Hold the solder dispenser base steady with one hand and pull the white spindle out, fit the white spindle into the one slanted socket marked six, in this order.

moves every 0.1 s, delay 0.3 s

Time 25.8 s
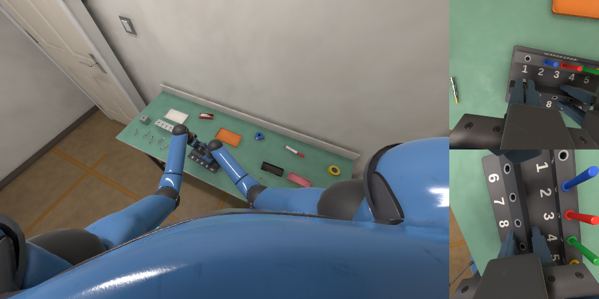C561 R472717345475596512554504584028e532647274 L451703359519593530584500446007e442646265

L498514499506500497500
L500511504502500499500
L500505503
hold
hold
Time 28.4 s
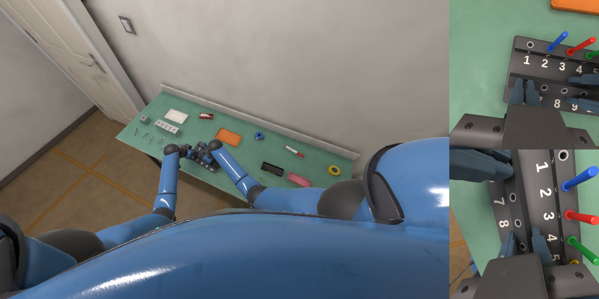C561 R472717344475596511554504584028e532647274 L450711357527586543584501446007e441650253

R502508497 L500499500
R501501498496500500514 L500498499500500499519
R501499498
R500499498498500501500 L500498499500500500500
hold
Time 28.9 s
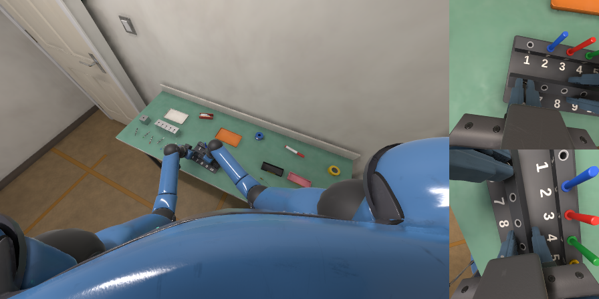C561 R472716344475596510554505584028e532647273 L450711356527586543584500446007e441650252

R501500500
hold
R500499501 L499500499
R501492500 L497493496
R503484498 L495484492
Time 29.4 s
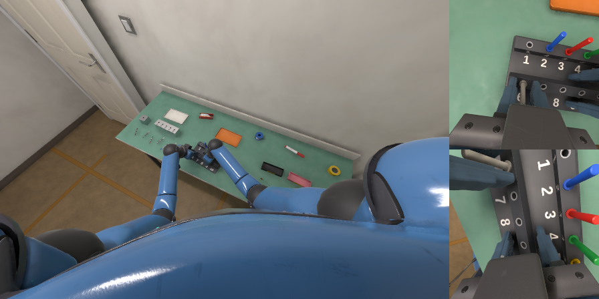C561 R472716343475596508554507584042e532647274 L450710356527586543584500446026e441650252

R505474497 L492474487
R506467497 L491468484
R506465497 L492464487
R505468497 L494464490
R504476498 L496471494
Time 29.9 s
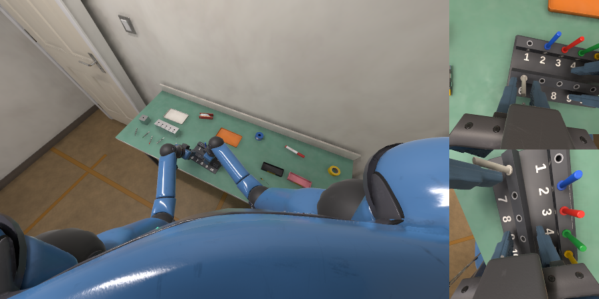C561 R474707343475596508554507584042e534648271 L447701351527586543584500446026e441651246

R503484499 L498480497
R502492500 L499490499
L500497500
hold
L500500500
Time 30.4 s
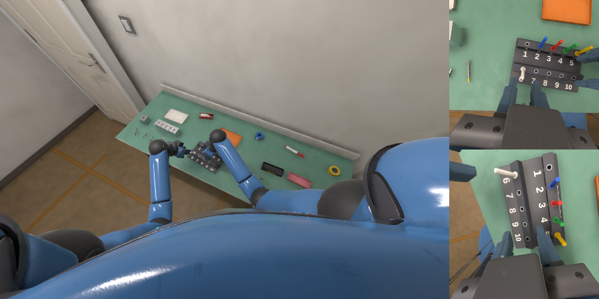C561 R476693341475596508554507584042e535648271 L445686347527586543584500446026e441651245

hold
hold
L500499499
L501499498
hold
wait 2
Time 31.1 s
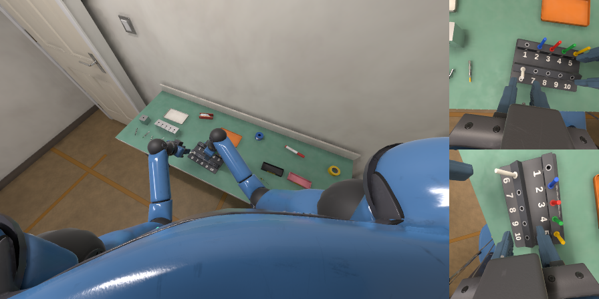C561 R476693342475596508554507584042e535648271 L445686347527586543584500446026e441651244

hold
hold
hold
hold
hold
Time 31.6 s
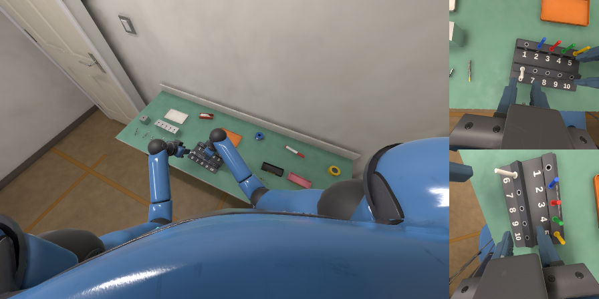C561 R476693342475596508554507584042e535648271 L445686347527586543584500446026e441651244

hold
hold
hold
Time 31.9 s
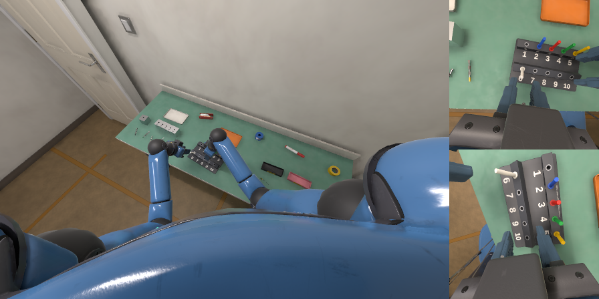C561 R476693342475596508554507584042e535648271 L445686347527586543584500446026e441651244

hold
hold
hold
hold
hold
hold
hold
hold
L500499500
done
